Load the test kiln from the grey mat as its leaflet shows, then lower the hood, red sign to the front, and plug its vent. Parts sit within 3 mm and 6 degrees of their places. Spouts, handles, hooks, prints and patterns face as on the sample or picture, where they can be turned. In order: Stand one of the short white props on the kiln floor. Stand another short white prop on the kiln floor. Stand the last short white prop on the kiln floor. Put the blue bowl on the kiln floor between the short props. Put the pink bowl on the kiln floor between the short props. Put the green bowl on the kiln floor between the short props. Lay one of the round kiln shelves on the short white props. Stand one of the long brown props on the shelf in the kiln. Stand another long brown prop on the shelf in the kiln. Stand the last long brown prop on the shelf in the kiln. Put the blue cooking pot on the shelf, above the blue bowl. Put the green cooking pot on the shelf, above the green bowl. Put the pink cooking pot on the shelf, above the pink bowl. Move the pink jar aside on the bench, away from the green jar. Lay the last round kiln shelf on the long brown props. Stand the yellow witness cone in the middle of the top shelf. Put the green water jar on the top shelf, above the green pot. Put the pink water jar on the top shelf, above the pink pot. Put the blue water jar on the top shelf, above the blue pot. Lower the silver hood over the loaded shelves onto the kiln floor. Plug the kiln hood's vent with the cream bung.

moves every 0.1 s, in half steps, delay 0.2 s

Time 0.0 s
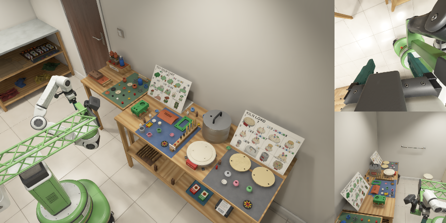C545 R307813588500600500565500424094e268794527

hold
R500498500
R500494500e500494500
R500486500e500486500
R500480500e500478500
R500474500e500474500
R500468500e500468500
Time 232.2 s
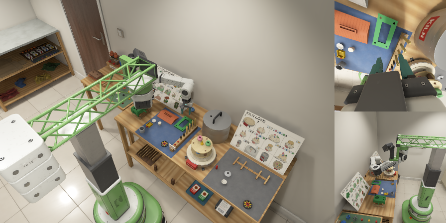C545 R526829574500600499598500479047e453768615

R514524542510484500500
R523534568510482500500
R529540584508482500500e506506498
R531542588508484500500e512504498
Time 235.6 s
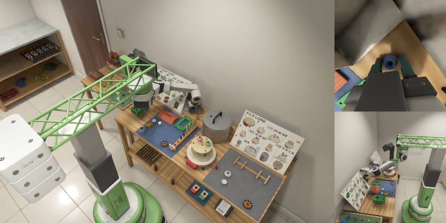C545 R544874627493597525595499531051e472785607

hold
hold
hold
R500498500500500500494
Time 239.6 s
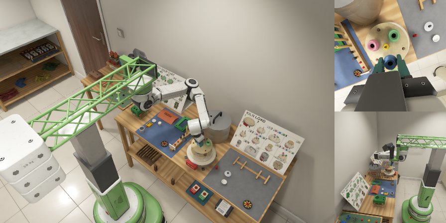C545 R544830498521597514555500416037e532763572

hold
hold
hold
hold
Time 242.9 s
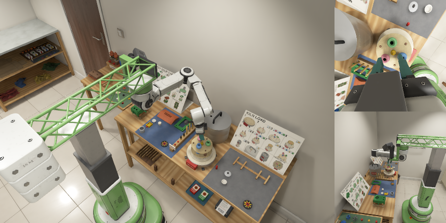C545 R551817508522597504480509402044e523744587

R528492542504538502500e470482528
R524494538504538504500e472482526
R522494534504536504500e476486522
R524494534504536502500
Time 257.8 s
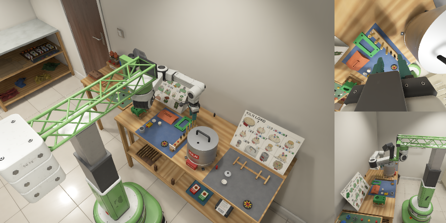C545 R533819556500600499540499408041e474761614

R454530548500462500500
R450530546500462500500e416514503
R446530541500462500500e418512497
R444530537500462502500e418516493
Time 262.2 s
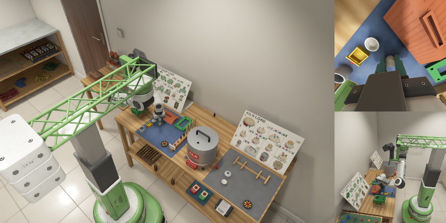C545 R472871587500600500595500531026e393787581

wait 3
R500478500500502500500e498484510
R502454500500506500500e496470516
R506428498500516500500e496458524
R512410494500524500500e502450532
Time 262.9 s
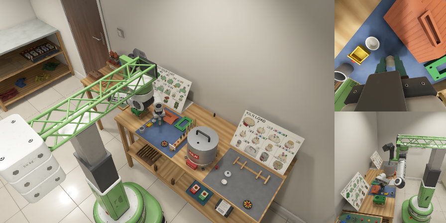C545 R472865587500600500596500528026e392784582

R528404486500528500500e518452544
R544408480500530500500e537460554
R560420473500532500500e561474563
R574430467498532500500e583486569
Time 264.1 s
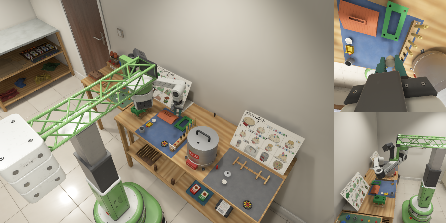C545 R514824567500600500594500467026e446771614

R565454429500530500500e630474497
R557454423500530498500e624474487
R549454416500530500500e624456481
R541454412500530500500e620438475
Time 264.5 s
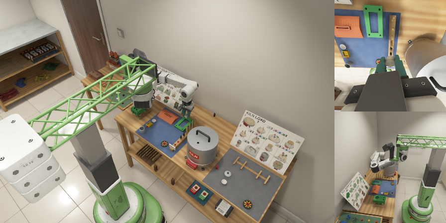C545 R529814549500600500584500445026e474766613

R533456408498528500500e612446465
R527458404498526500500
R521458402500526500500
R517458402500528498500
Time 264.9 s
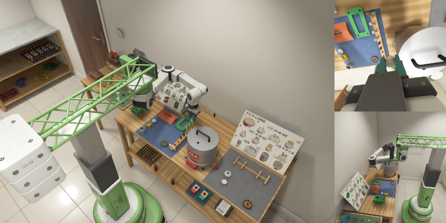C545 R535805531500600500572500430026e500755605

R515460402498528498500
R515468402498526500500
R513486406500528500500
R513508416500532500500e563494429
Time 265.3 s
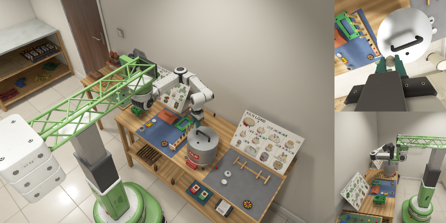C545 R539797510500600500556500417026e521751589

R509536440500532500500
R506556464500530500500
R502558484498520500500
R500544496498510500500
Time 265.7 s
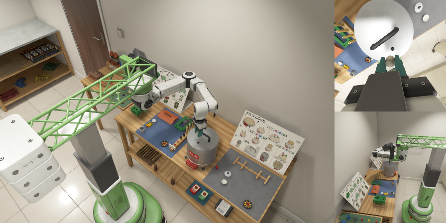C545 R541803496500600500535501407026e530753577

R500524500500504500500
hold
hold
hold
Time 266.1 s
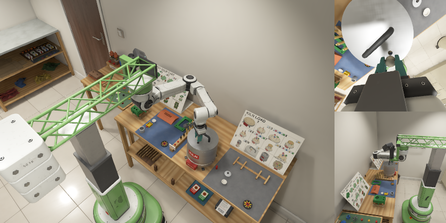C545 R541810495500600500531500405026e530757577

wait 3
R500512500
R502526500
R502530500
R502528500
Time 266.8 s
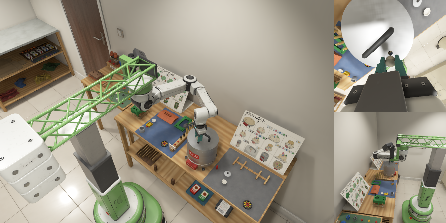C545 R541812496500600500531500405026e530759577

R500524500
R500520500e498504504
R500516500
R500514500
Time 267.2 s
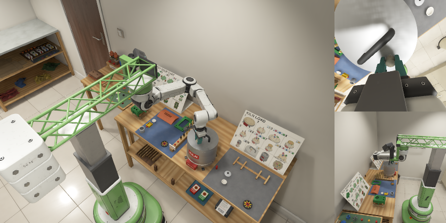C545 R541817496500600500531500405026e529761577

hold
R500502500
hold
hold
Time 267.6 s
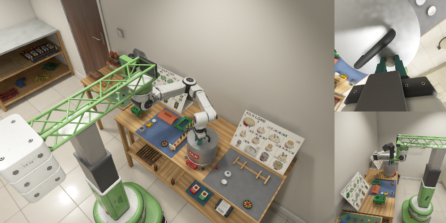C545 R541820496500600500531500405026e529762577

hold
R500498500500500498511
hold
R500500500500500500500
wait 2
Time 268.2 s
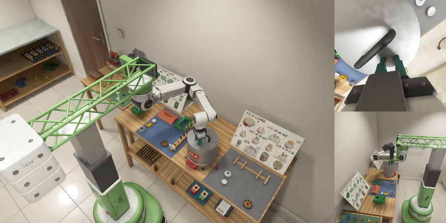C545 R541820496501600500531500405031e529762577

hold
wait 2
R498478498
R496458496500500500533
R488450486
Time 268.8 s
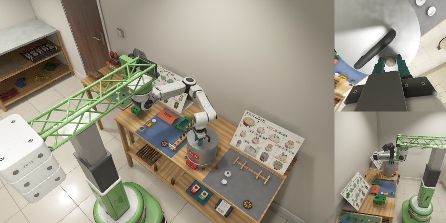C545 R541820496500600500531500405037e529761577

R476450474
R462462458e528478462
R454476450e532482452
R458486454
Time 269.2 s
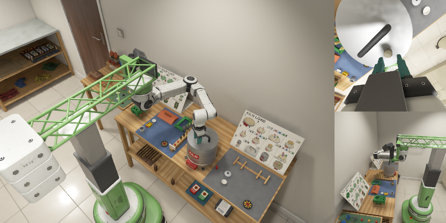C545 R538809491500600500531500405038e533756572

R468490466
R484494482
hold
hold
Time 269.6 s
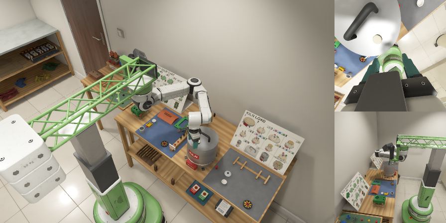C545 R530806483500600500531500405070e538755564

hold
hold
hold
hold
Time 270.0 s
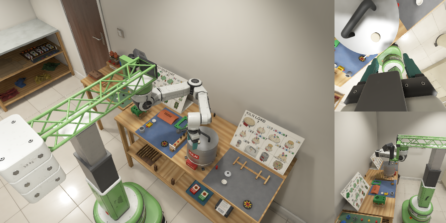C545 R530806483500600500531500405070e538755564

hold
hold
hold
hold
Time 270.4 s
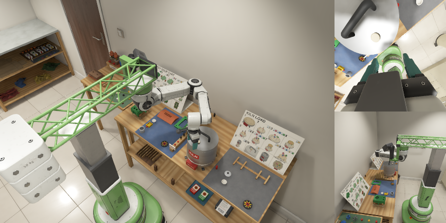C545 R530806483500600500531500405070e538755564

done
